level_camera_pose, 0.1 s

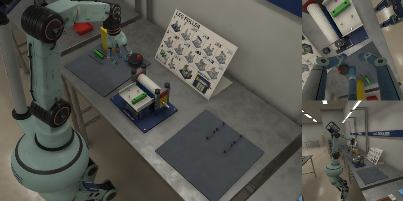R -141 984 1120, 12 99 -3, -93 12 33, 32, tips 0 -24 146, 21 12 147, -21 12 146. Base. Camera 2076, 0 75 66, 100 0 0
R465746530512599497407512533032t500500500i500500500m500500500 B500500500

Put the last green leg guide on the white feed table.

R456748544512599500401512512033t500501500i499500500
